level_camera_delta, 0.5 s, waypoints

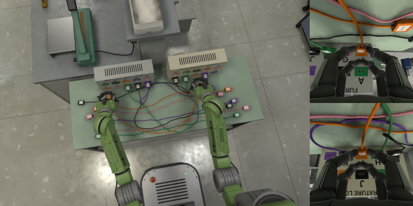R 228 1102 401, -12 68 72, -99 0 -16, 17, tips 18 -14 146, 18 19 146, -18 4 147, -18 -5 147. L -243 1103 325, -12 68 72, -99 0 -16, 18, tips 19 16 147, 18 -18 146, -18 -5 146, -18 6 146. Base. Camera 2014, 0 97 25, 100 0 0

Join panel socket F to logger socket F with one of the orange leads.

R501506510500501500485t500522489i500467483m500463474r500537475 L496505508500491500485t500489496i500517494m500514493r500486493
